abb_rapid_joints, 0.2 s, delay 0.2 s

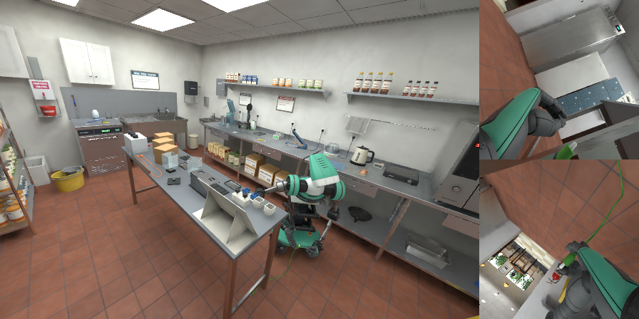R joints 36 71 -80 119 -97 -41 -51, 428 -149 510, 70 60 37, 36 15 -92, 96, tips 15 -36 106, 21 130 107, 4 130 108, -13 131 104, -31 125 83. L joints 25 14 -45 71 10 45 103, 482 -60 469, 19 -92 33, -98 -18 6, 0, tips 15 -43 124, 24 -52 126, 6 -51 125, -9 -40 61, -21 -40 55. Torso joints 16. Base. Camera 1576 -694 1679, -92 -1 -38, -5 99 9
T_ROB_R: MoveAbsJ [35.7,71.4,-80.1,118.6,-97.0,-41.0,-51.2], vmax, fine, tool0;
T_ROB_R: g_MoveTo 96.0;
T_ROB_R: Set_thumb [15.3,-36.3,106.1];
T_ROB_R: Set_index [20.9,129.6,106.9];
T_ROB_R: Set_middle [4.1,130.0,108.0];
T_ROB_R: Set_ring [-12.5,131.4,103.9];
T_ROB_R: Set_little [-31.0,124.9,83.3];
T_ROB_L: MoveAbsJ [24.8,13.6,-44.8,70.9,9.9,45.1,102.8], vmax, fine, tool0;
T_ROB_L: g_MoveTo 0.0;
T_ROB_L: Set_thumb [15.3,-43.3,123.9];
T_ROB_L: Set_index [24.2,-51.9,125.6];
T_ROB_L: Set_middle [5.6,-50.6,125.1];
T_ROB_L: Set_ring [-9.5,-40.4,60.7];
T_ROB_L: Set_little [-20.6,-40.0,54.7];
Set_torso [16.2];
Set_base [0.0,0.0,0.0];

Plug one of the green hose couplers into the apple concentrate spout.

T_ROB_R: Set_thumb [15.3,-36.1,106.2];
T_ROB_R: Set_index [20.7,129.4,107.4];
T_ROB_R: Set_middle [-16.9,124.0,108.8];
T_ROB_R: Set_ring [9.5,130.5,99.9];
T_ROB_R: Set_little [-31.1,125.5,83.7];
T_ROB_L: MoveAbsJ [23.4,14.8,-45.6,73.7,10.3,41.3,103.6], vmax, fine, tool0;
T_ROB_L: g_MoveTo 32.4;
T_ROB_L: Set_thumb [15.2,-20.9,123.5];
T_ROB_L: Set_index [24.8,-73.1,125.7];
T_ROB_L: Set_middle [6.3,-72.0,125.3];
T_ROB_L: Set_ring [-9.4,-38.3,63.3];
T_ROB_L: Set_little [-21.9,-40.6,58.4];
Set_base [0.0,-0.1,0.0];
